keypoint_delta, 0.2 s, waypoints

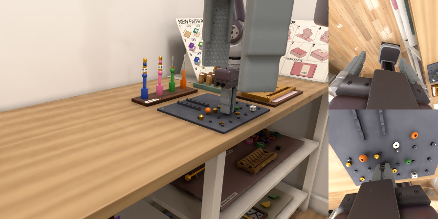R 196 282 825, 0 100 0, 70 0 72, 12. L 66 49 273, 0 100 0, -15 0 99, 94. Base. Camera 303, 1 33 94, 100 -3 0

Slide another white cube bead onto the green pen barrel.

R500495500504501504497501497 L500500500500500500500500500 B500500500
